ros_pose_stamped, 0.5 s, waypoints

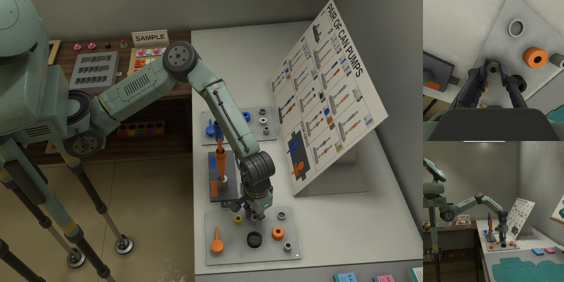R 679 -264 35, 0 0 -100, 35 -94 0, 26. Base. Camera 505 -793 1053, 8 64 -77, 98 -20 -7
pose: {position: {x: 0.6789, y: -0.2645, z: 0.0347}, orientation: {x: 0.984, y: 0.180, z: 0.001, w: 0.001}}
gripper: {position: 0.0261}
base: {forward: 0.0000, left: 0.0000, turn_left: 0.000}

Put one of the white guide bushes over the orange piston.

pose: {position: {x: 0.6577, y: -0.2226, z: 0.2115}, orientation: {x: 0.984, y: 0.180, z: 0.001, w: 0.001}}
gripper: {position: 0.0204}
